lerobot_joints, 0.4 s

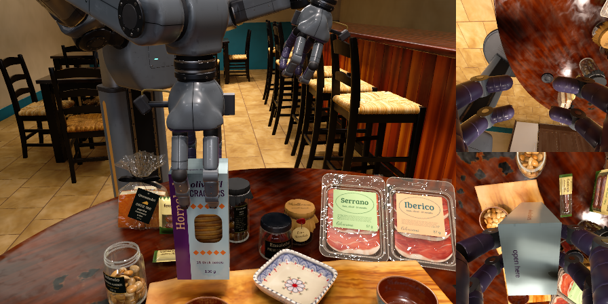R joints -51 137 25 69 -49 72 51, 696 -402 230, -1 0 -100, -66 75 1, 51, tips 22 -36 175, 22 35 176, -22 35 175, -22 -36 176. L joints 108 32 -104 77 -54 97 -3, 570 37 333, -33 -15 -93, 65 -75 -11, 48, tips 22 34 156, 22 -33 156, -22 -33 156, -22 33 156. Torso joints 633. Camera 1095 -758 500, -64 68 -37, 73 68 -2
{"right_j1.pos": -50.6, "right_j2.pos": 136.6, "right_j3.pos": 25.2, "right_j4.pos": 69.2, "right_j5.pos": -49.4, "right_j6.pos": 72.2, "right_j7.pos": 51.0, "right_grip.pos": 34, "right_thumb_x.pos": 22.1, "right_thumb_y.pos": -36.1, "right_thumb_z.pos": 175.3, "right_index_x.pos": 22.1, "right_index_y.pos": 34.6, "right_index_z.pos": 175.5, "right_middle_x.pos": -22.1, "right_middle_y.pos": 34.7, "right_middle_z.pos": 175.2, "right_ring_x.pos": -22.1, "right_ring_y.pos": -35.8, "right_ring_z.pos": 175.5, "left_j1.pos": 107.8, "left_j2.pos": 31.9, "left_j3.pos": -103.7, "left_j4.pos": 77.4, "left_j5.pos": -54.5, "left_j6.pos": 97.3, "left_j7.pos": -3.0, "left_grip.pos": 32, "left_thumb_x.pos": 22.1, "left_thumb_y.pos": 34.1, "left_thumb_z.pos": 156.2, "left_index_x.pos": 22.1, "left_index_y.pos": -33.3, "left_index_z.pos": 156.3, "left_middle_x.pos": -22.1, "left_middle_y.pos": -33.1, "left_middle_z.pos": 155.9, "left_ring_x.pos": -22.1, "left_ring_y.pos": 33.1, "left_ring_z.pos": 155.9, "t1.pos": 633.2}

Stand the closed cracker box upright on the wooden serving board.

{"right_j1.pos": -55.1, "right_j2.pos": 137.2, "right_j3.pos": 25.0, "right_j4.pos": 67.1, "right_j5.pos": -48.9, "right_j6.pos": 68.2, "right_j7.pos": 49.7, "right_grip.pos": 24, "right_thumb_x.pos": 22.1, "right_thumb_y.pos": -27.3, "right_thumb_z.pos": 173.5, "right_index_x.pos": 22.1, "right_index_y.pos": 18.7, "right_index_z.pos": 171.6, "right_middle_x.pos": -22.1, "right_middle_y.pos": 20.0, "right_middle_z.pos": 171.3, "right_ring_x.pos": -22.1, "right_ring_y.pos": -19.3, "right_ring_z.pos": 171.6, "left_j1.pos": 107.8, "left_j2.pos": 32.0, "left_j3.pos": -103.6, "left_j4.pos": 77.4, "left_j5.pos": -54.4, "left_j6.pos": 97.3, "left_j7.pos": -2.9, "left_grip.pos": 32, "left_thumb_x.pos": 22.1, "left_thumb_y.pos": 34.7, "left_thumb_z.pos": 156.2, "left_index_x.pos": 22.1, "left_index_y.pos": -33.4, "left_index_z.pos": 156.2, "left_middle_x.pos": -22.1, "left_middle_y.pos": -33.4, "left_middle_z.pos": 156.0, "left_ring_x.pos": -22.1, "left_ring_y.pos": 32.6, "left_ring_z.pos": 155.3, "t1.pos": 633.3}
